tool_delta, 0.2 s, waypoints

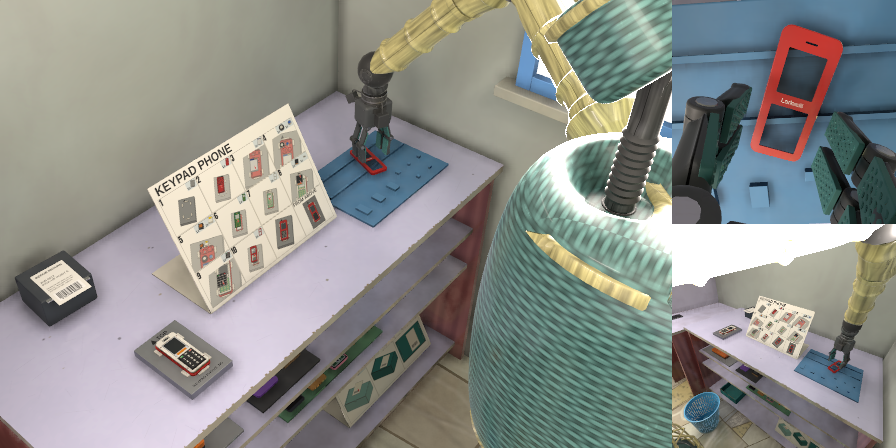R 102 1198 1695, -1 100 0, 86 1 51, 60. Camera 1264, 1 65 76, 100 -1 0

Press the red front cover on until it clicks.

R512505507499501501500
